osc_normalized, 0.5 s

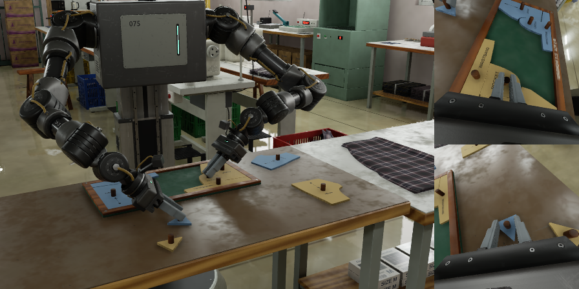R 631 -80 29, 9 75 -65, 99 -12 0, 32. L 396 85 29, 11 -74 -67, -99 -16 1, 12. Camera 1723 -382 563, -89 33 -30, 35 94 -1

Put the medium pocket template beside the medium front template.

[0.003, 0.011, -0.024, 0.000, 0.000, 0.000, 1.00, -0.001, 0.004, 0.000, 0.000, 0.000, 0.000, 0.42]
